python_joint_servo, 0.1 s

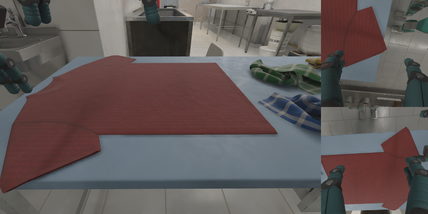R joints 98 17 -58 77 87 -104 -11, 432 84 1048, 0 0 -100, 0 100 0, 126, tips 0 -75 146, 12 74 147, -12 74 147. L joints 55 67 -43 118 83 -97 65, 387 254 930, -2 -3 -100, -99 -11 2, 126, tips 0 75 145, 12 -74 147, -12 -74 147. Torso joints 486. Base. Head 0 34. Camera 197 0 1061, 82 0 -57, 0 -100 0
right.servo_j([1.704, 0.296, -1.014, 1.337, 1.510, -1.822, -0.198])
right.gripper.move(0.126)
right.move_thumb(0.000, -0.075, 0.146)
right.move_index(0.012, 0.074, 0.147)
right.move_middle(-0.012, 0.074, 0.147)
left.servo_j([0.958, 1.165, -0.745, 2.051, 1.452, -1.700, 1.130])
left.gripper.move(0.126)
left.move_thumb(0.000, 0.075, 0.145)
left.move_index(0.012, -0.074, 0.147)
left.move_middle(-0.012, -0.074, 0.147)
torso.move(0.486)
base.move(0.000, 0.000, 0.000)
head.move(-0.002, 0.601)

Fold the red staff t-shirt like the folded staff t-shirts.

left.servo_j([1.008, 1.123, -0.792, 2.048, 1.428, -1.715, 1.083])
